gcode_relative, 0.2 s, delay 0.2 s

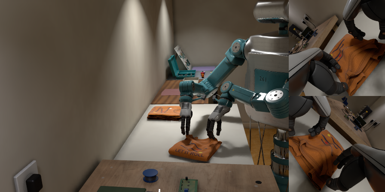R 473 -208 60, 4 3 -100, 74 67 5, 40, tips 15 20 124, 21 75 125, 4 74 125. L 407 -87 60, 5 2 -100, -96 -27 -5, 40, tips 15 -19 125, 21 -74 126, 4 -75 126. Base. Camera 1317 905 609, -47 -85 -25, -86 50 -7

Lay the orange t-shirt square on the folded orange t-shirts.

T1 G91 G1 X-0.6 Y0.5 Z-8.7 A0.0 B0.0 C0.0 S40.0
T2 G91 G1 X-0.8 Y0.3 Z-7.7 A0.0 B0.0 C0.0 S40.3
